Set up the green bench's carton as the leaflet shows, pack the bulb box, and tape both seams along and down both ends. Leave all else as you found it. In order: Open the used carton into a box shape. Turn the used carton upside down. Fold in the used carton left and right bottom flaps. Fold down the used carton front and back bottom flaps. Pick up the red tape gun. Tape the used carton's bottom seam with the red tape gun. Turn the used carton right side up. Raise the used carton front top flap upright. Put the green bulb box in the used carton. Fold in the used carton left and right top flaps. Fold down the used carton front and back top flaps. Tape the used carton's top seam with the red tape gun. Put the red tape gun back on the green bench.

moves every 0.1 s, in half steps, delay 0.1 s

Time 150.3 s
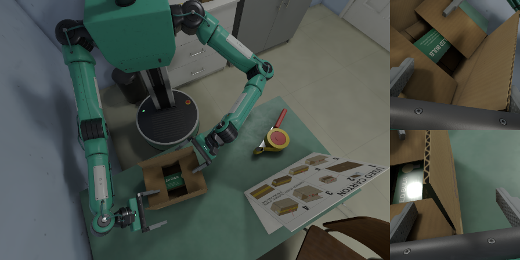C566 R462697249580554525530501404110e388670324 L485685293421545459441460570110e575667397

hold
hold
R497486503490500501460
R499472504483500499460 L500506506507498502500
R497478505487500500460 L501502502515492506500
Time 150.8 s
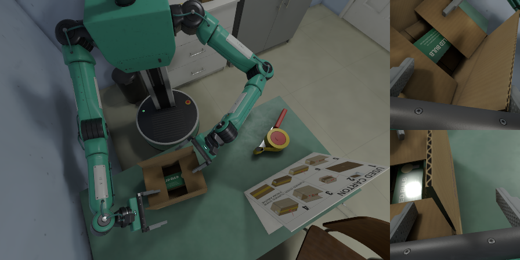C566 R463696250580555523529497404098e386672325 L485685294421545459441460570110e575667397

R497492503496500499460 L501498497524488509500
R496500501500500500460 L502496493527488510500
R498500501500500500460 L504498492524488509500
R499498503498500501472 L503500491520490508500
L505500490515490508500
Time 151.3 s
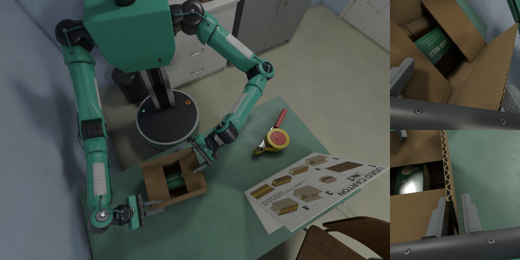C566 R463694250581555521529493405004e386673325 L485683292421545459439445557110e574665394

L506502485515490508500
L506502485515490506500
L505504490510494505500
hold
L501506497
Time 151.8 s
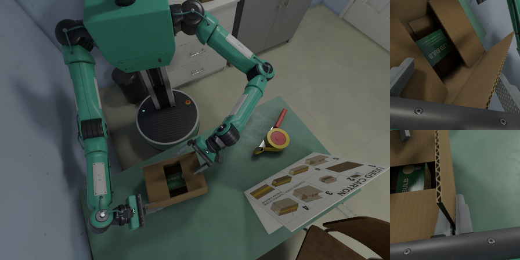C566 R462694250581556521529494404003e386673325 L485682289420545460439438550110e574665393

hold
R499500503496498499500 L501508496504496501490
R499500503484498495500 L503514491508496493490
R499500503472500490500 L506522485511496484460
R499500504465500489500 L506524481508496487490
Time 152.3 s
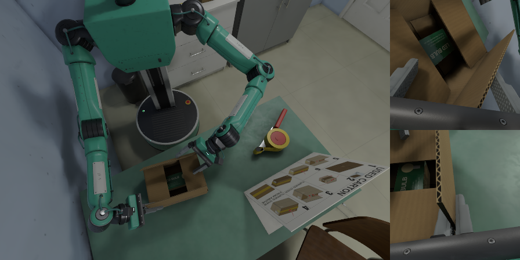C566 R462694250583555514529481406004e384676327 L486684287424552461435440547069e573663390

R499500504463500489500e489546529 L505522484506498492490
R499500503460500488500 L508520485503500497490
R501500504460498488500 L509520482501498497478
R499500504460498488500 L508524485
R499502504462498487500 L508526485
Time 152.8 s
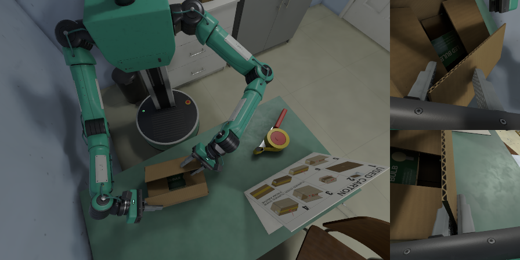C566 R462694250587548496524450417008e380688334 L487687284424553463435439546052e571663387

R501502504462496487500
R501502504460496488500 L508518491
R501502504461496490500e501532529
R501502504461496490500 L506516494
R501502504460496488500
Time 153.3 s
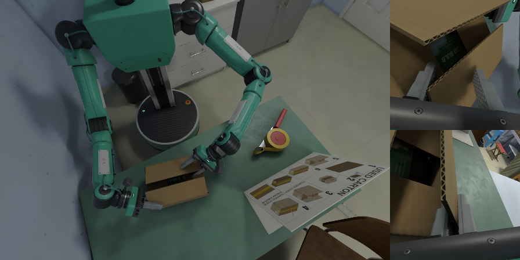C566 R462693250591538484519426435008e378696341 L487688283423553463436439546053e570664387

R501504504460498488500
R501508502463498489500
R500512500463498491500
R500512500463498491500
R500510500465498490500
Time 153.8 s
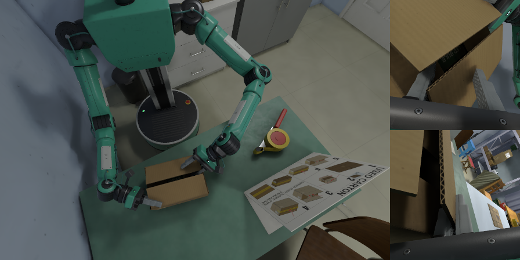C566 R462693251595520474510407465003e378702348 L487688283423552463436439546053e570664386

R500510500477500493500
hold
hold
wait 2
R501510497509500501500e508498497
R501508497523500505500e504490488
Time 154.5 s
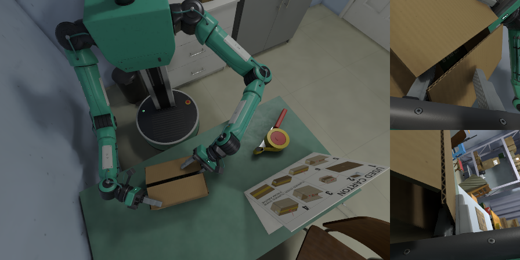C566 R462693251595520474510406466003e378703349 L487688283423552463436439546053e570664386

R501510497530500509500e499484479
R501510497531500511500e498478475
R501510497534498512500e498476473
R499510498534498514500e499474471 L505516496500498494500
R500510500534498514500e501472470
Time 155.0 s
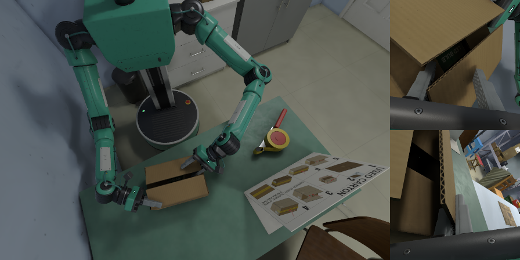C566 R462692250593531481516420443003e378698343 L487688283423552462436439546052e570665387

R500510500535498516500e503466470
R500510500535498516500
R501510502533498516500
R499510503521498512500
hold
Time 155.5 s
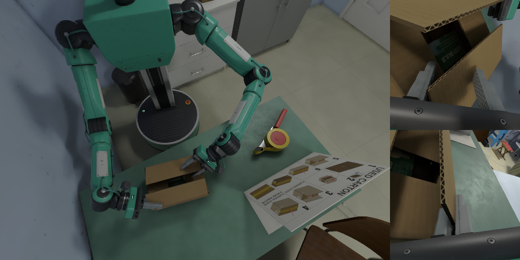C566 R462691250590543493521443421003e379691337 L487688283423552463436438546052e570665387

hold
L500500500500500500500
hold
hold
hold
